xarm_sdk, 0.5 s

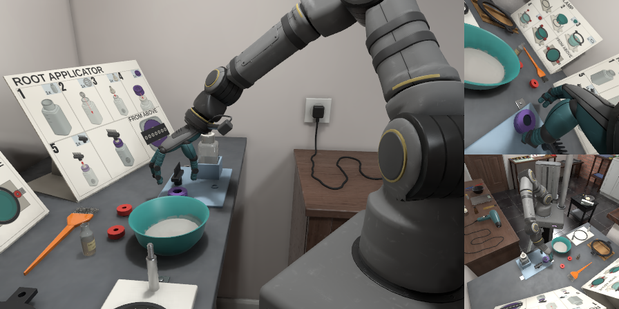R 508 74 59, 0 0 -100, 55 83 0, 58, tips 13 4 104, 20 75 105, 6 75 105. Base. Camera -40 439 357, 67 -65 -36, -70 -72 0
arm.set_servo_cartesian([507.5, 74.1, 59.1, 179.8, 0.2, 146.5])
arm.set_gripper_position(615)
arm.move_thumb(12.8, 3.9, 104.5)
arm.move_index(20.0, 74.7, 105.4)
arm.move_middle(5.6, 75.0, 105.2)
base.move(0.0, 0.0, 0.0)

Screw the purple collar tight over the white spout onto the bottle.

arm.set_servo_cartesian([508.3, 74.3, 25.3, 179.8, 0.2, 146.4])
arm.set_gripper_position(584)
arm.move_thumb(12.9, 5.1, 104.5)
arm.move_index(20.0, 73.6, 105.4)
arm.move_middle(5.6, 73.0, 105.2)
